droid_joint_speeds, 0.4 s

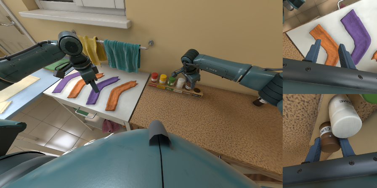R joints 82 28 -93 74 -117 92 -66, 584 -237 855, 17 -38 -91, 92 40 0, 41. L joints 70 64 -63 117 86 -102 5, 400 287 934, 0 0 -100, 71 70 0, 43. Torso joints 348. Base. Camera 106 11 1272, 64 9 -76, 14 -99 0

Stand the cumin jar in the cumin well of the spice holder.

[0.00, -0.01, 0.00, -0.03, 0.01, 0.01, -0.02, 0.52, 0.00, 0.00, 0.00, 0.00, 0.00, 0.00, 0.00, 0.61, 0.000, 0.000, 0.000, 0.000]
